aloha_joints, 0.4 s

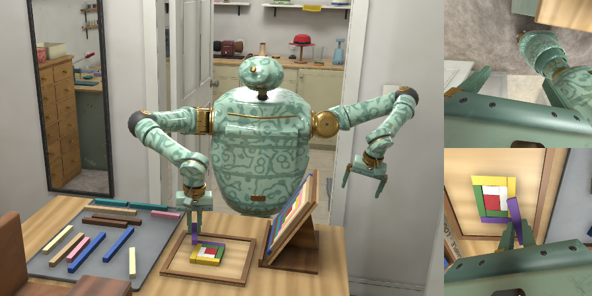R joints 115 37 -114 91 129 -91 70, 540 -208 77, -1 0 -100, 13 -99 0, 16. L joints 30 112 -27 138 142 -91 47, 259 361 111, -22 -14 -96, -21 -96 19, 110. Torso joints 276. Base. Camera 1842 -63 806, -94 -5 -33, -6 100 2
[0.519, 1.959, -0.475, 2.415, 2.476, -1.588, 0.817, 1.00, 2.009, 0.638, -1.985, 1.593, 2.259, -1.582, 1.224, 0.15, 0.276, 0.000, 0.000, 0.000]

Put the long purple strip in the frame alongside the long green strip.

[0.520, 1.959, -0.477, 2.415, 2.476, -1.587, 0.815, 1.00, 1.955, 0.351, -1.979, 1.313, 2.319, -1.550, 1.428, 0.09, 0.276, 0.000, 0.000, 0.000]
